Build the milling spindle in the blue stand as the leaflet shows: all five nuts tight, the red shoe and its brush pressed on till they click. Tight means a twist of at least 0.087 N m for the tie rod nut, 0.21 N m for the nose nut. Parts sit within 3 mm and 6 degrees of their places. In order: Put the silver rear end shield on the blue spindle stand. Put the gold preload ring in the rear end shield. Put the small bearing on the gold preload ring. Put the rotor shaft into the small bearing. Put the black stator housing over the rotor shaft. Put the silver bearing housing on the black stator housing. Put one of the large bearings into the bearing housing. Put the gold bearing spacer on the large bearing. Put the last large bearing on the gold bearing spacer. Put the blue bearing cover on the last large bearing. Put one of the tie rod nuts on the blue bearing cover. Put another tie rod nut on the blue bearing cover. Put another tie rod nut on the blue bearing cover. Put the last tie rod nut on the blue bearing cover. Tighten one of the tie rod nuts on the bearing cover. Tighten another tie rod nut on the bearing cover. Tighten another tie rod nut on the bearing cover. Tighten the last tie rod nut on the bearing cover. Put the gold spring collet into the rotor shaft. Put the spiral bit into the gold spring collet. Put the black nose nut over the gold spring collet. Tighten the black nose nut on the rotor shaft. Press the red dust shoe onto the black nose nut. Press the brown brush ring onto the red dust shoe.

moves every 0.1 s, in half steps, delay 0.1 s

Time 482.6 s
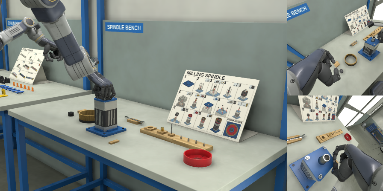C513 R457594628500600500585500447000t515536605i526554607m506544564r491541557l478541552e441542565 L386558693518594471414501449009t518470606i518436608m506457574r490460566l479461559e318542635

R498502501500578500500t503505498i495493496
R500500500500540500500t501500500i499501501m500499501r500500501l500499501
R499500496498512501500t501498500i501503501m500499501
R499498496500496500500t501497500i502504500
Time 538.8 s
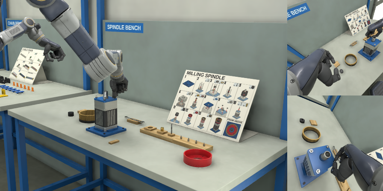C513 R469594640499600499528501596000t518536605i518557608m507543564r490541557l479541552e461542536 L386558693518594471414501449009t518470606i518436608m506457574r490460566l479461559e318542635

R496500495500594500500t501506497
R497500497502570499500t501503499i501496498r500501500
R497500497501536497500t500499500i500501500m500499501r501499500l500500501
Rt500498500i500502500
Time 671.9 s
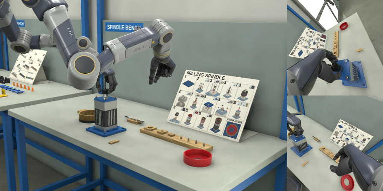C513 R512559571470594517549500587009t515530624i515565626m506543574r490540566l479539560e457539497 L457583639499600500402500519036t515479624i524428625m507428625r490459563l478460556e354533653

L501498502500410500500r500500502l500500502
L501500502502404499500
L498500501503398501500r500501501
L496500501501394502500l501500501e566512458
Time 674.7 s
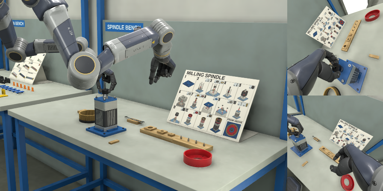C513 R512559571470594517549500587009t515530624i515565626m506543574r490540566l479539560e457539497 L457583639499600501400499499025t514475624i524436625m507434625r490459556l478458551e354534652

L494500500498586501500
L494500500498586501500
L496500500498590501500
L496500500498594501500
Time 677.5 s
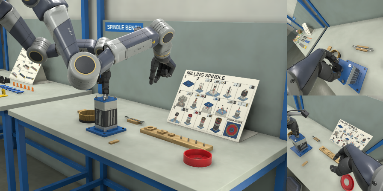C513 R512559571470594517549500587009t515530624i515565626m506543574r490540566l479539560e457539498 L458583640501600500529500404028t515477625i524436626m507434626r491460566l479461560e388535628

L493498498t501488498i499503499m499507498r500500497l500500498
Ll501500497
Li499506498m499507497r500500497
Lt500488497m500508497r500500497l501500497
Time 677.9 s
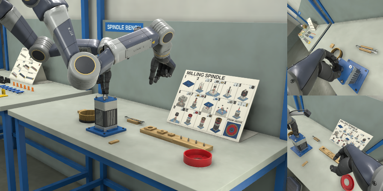C513 R512559571470594517549500587009t515530624i515565626m506543574r490540566l479539560e457539497 L457583640500600500531500405025t516475625i524435626m506434626r491460564l479461558e388535627

L497498499500530500500t500486497i499507498
L497498499500570500500m500509497r499500497l500500497
L496498500500594500500t499487497i499506498m500508497r499500497e420532536
L495498498500600500500t499486496l500500498
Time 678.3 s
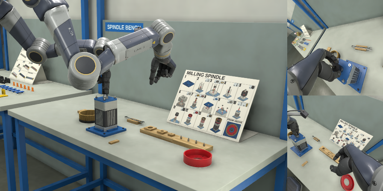C513 R512559571470594517549500587009t515530624i515565626m506543574r490540566l479539560e457539497 L458583640500600500506500400025t516475625i524436625m506435626r491460561l480461555e382538630

L495500498500600500500r500499497l500499498e416522532
L497500497500600500500i499507498
L497498497500600500500
L497498497499600498500t498487497r500499499l500499499e439490538
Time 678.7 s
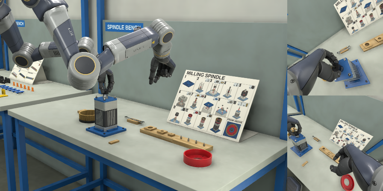C513 R512559571470594517549500587009t515530624i515565626m506543574r490540566l479539560e457539497 L458583640499600500436500423024t516474624i524436625m507435626r490460558l479460552e364543637

L495498498497600499500
L496498500498600501500
L496500500500596500500t500487497m500510497r500499499l500499499
L494500500497590499500
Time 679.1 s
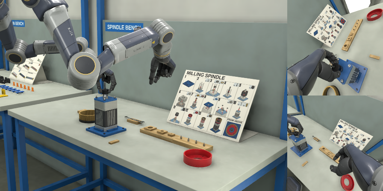C513 R512559571470594517549500587009t515530624i515565626m506543574r490540566l479539560e457539497 L457583639499600501400499497024t514475624i524436625m506434626r490459557l478459551e354536650

L494500502498588501500
L496500501498590501500t500486497i499506499m499509497r499498499
L496498501498592501500
L496498501498596501500
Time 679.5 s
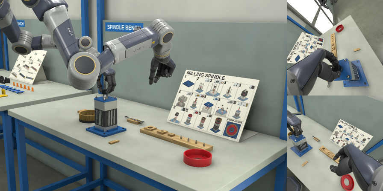C513 R512559571470594517549500587009t515530624i515565626m506543574r490540566l479539560e457539497 L457583639500600501420499560024t515475625i524437625m506435626r490457556l478458551e363527656

L496498500498588501500t500491498i499503499m500506498
L497498499497554499500t500498500i500501500m500501500r500501500
L497498499499522498500t500501500i500499500m501499500
L496498500500502500500t500502500i500497500m501497500
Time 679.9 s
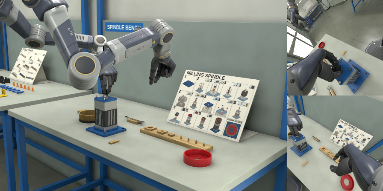C513 R512559571470594517549500587009t515530624i515565626m506543574r490540566l479539560e457539497 L457583639500600500460500592026t515476625i524436626m506434626r490457556l478458551e374522655

L496498500500486500500t499503500i500496500m500496500e493498505
L498498501500464500500t500505500i500493500m500493500r500500501l500500501
L498500501500444500500t500503500i500494500m500495500r500501502l500501504
L496500501501422502500t500500499m500497499r500502506l501503504
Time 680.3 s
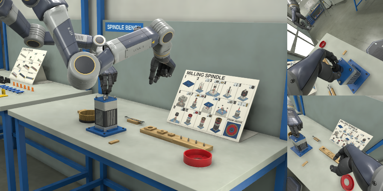C513 R512559571470594517549500587009t515530624i515565626m506543574r490540566l479539560e457539497 L457583639500600500449500586033t515479625i524432626m506430626r490458556l478458551e371523656

L497500499500408500500m500500499r500501504l501501504e430548484
L499498498501406497500
L499496498501408497500r500499504l500500502
L499496498500410500500
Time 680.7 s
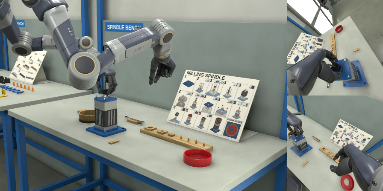C513 R512559571470594517549500587009t515530624i515565626m506543574r490540566l479539560e457539497 L457584639499600500408499539036t515479624i524428626m506427625r490459561l478460555e357532653

L500498500500410500500l500500502
L501500502500404500500r500500502
L498500501500398500500l501500502
L496500501503396501500r500501501
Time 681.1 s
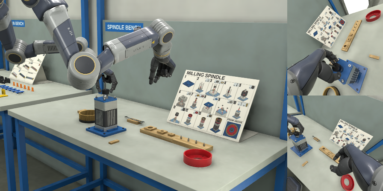C513 R512559571470594517549500587009t515530624i515565626m506543574r490540566l479539560e457539497 L458583639500600499407500462036t515479624i524428626m506427625r490459565l478460558e357543640

L496500501503394501500r500501501
L496502501501392502500t500496500i500506500m500505500l500500501e586486474
L497502503501392502500
L497500503501394502500i500506500m500505500
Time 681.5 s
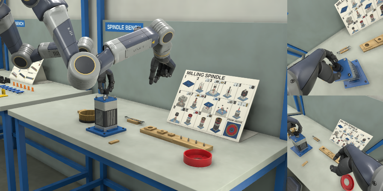C513 R512559571470594517549500587009t515530624i515565626m506543574r490540566l479539560e457539498 L458583640501600499462500407032t515477624i524431626m506430625r490460566l479461559e373542633

L496500500501394502500t500501500i500506500m500505500
L495498498501414502500i500506500m500505500
L494498496501456502500i500506500m500505500
Lt501497500i499502499m500501499
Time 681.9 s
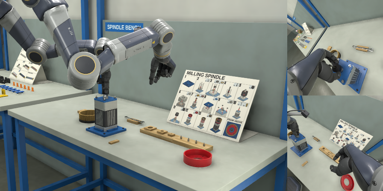C513 R512559571470594517549500587009t515530624i515565626m506543574r490540566l479539560e457539498 L458583640501600500525500403028t514478624i524437626m506434626r490460566l478461559e386537627

Lt501492499i499503498m500503498r500500498l501500499
Lt501487498i498505498m499505498r500500497l501500497
Lt501489498
Lt501492499i499505499m500504499r500500497
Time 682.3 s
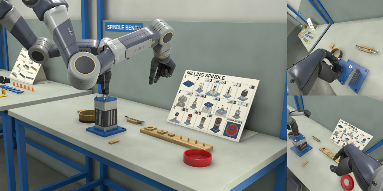C513 R512559571470594517549500587009t515530624i515565626m506543574r490540566l479539560e457539497 L457583640500600500530500405025t515476624i524437625m506435625r490460564l479461558e388536626

L495498498500506500500t501491498i499507498m500505498r500500497l501500498
L496498500500540500500t500490498m500506498l501500498e470512522
L497498499498578501500t500489497i498508497m500507497r500500497l500500498
L496500500500598500500m500506498l500500498
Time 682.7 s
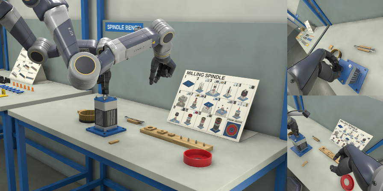C513 R512559571470594517549500587009t515530624i515565626m506543574r490540566l479539560e457539497 L458583640500600500510500400025t516476624i524437626m506435625r490460561l479460555e381539630

L495500498500600500500i499507498r500499497l500500498e413528530
L497498497500600500500
L497498497500600500500t498489498r500499498l500499498e420512526
L497498497499600498500
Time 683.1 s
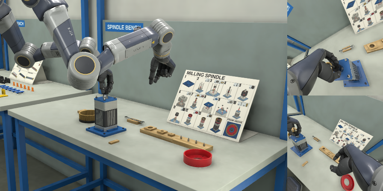C513 R512559571470594517549500587009t515530624i515565626m506543574r490540566l479539560e457539497 L458583640499600500439500421024t516475624i524437625m506435625r490459558l479460553e363544636

L497498497499602498500e444490538
L495498498500602500500r499499499l500499499
L495498498500600500500
L496500500497596499500
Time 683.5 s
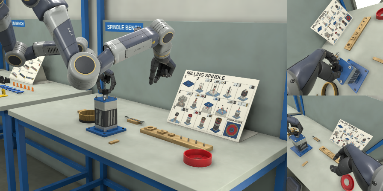C513 R512559571470594517549500587009t515530624i515565626m506543574r490540566l479539560e457539497 L457583639499600501401499484024t514475624i524437625m506435626r490459557l478459551e354539646

L494500500497592499500r500498499
L494500500498590501500
L496500500498592501500
L496500501498594501500
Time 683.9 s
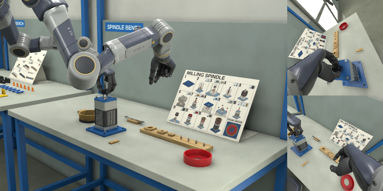C513 R512559571470594517549500587009t515530624i515565626m506543574r490540566l479539560e457539497 L457584639500600501414499551024t514475624i524437625m506435625r490457556l478459551e361530655

L496498501498596501500
L496498500498576501500t500495499i499503499m500503499
L497498499497540499500t499500500i500499500m500499500
Lt500502500i500498500m500498500
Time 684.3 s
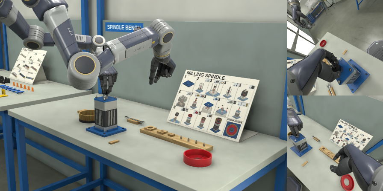C513 R512559571470594517549500587009t515530624i515565626m506543574r490540566l479539560e457539497 L457584639500600500458500591025t515476624i524437625m506435625r490457556l478459551e374523654

L496498500500498500500t499502500i500497500m500497500
L496498500502478499500t500503500i500496500m500496500e481504507
L497498499502456499500t500504500i500492500m500495500r500502502l500501501
L498498501500434500500t501502500r500501504l500501503
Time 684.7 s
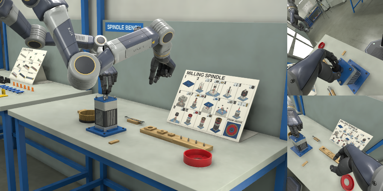C513 R512559571470594517549500587009t515530624i515565626m506543574r490540566l479539560e457539497 L457583639500600501450500587032t514479624i524433625m506431625r490457556l478459551e370525655

L496500501500416500500t501499500r500502507l501503504
L498498501500408500500l501501505
L497498499500408500500r500500504e450530487
L499498498499410498500r500500502l500500503
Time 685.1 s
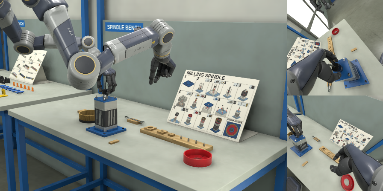C513 R512559571470594517549500587009t515530624i515565626m506543574r490540566l479539560e457539497 L457584640499600501409499541036t515479624i524427625m506428625r490459563l479461556e356532653

L501498497499412498500r500500502
L500498500497412499500l500500502
L497498503483406496500
L492498507470404488500r500501501
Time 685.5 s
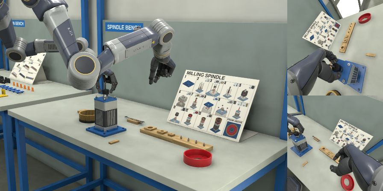C513 R512559571470594517549500587009t515530624i515565626m506543574r490540566l479539560e457539497 L458583639501600497403501476036t515479624i524427625m506428625r490459565l478461558e353542643

L491500505477436489500
Lr500501501l501500501
L496500501498496501500
hold
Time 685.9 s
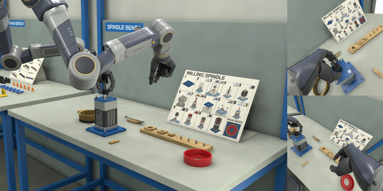C513 R512559571470594517549500587009t515530624i515565626m506543574r490540566l479539560e457539497 L457583640510598486419500442036t515479624i524427625m506428625r490460566l479461559e352546636

hold
Re510482481
Re517464460
Re520454452
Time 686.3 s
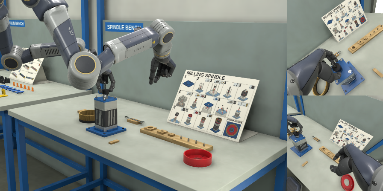C513 R512559571470594517549500587009t515530624i515565626m506543574r490540566l479539560e459536493 L457583640510598486419500441036t515479624i524427625m506428625r490460566l479461560e352546636

R496498500500500500500e524450455
Re524446457
Re524444461
Re523442466
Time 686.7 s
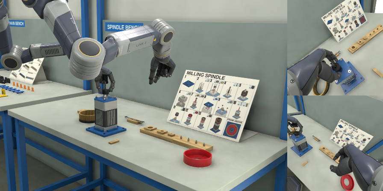C513 R512559571470594517549500587009t515530624i515565626m506543574r490540566l479539560e463524483 L457583640510598486419500442036t515479624i524427625m506428625r490460566l479461560e352546636

Re525436469
Re519450478
hold
R496498500
